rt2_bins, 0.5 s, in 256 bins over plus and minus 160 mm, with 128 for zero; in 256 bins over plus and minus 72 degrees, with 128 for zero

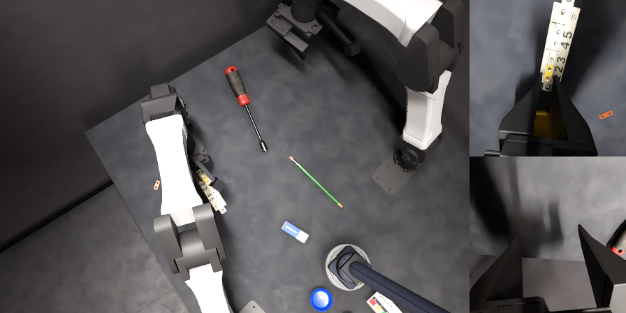R 400 -295 118, -3 -1 -100, -7 100 -1, 75. L 374 87 26, -25 1 -97, 19 98 -4, 15. Camera 220 138 953, 14 -14 -98, -70 -71 0

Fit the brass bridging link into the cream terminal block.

0 128 128 128 128 128 128 0 128 128 126 128 129 128 90
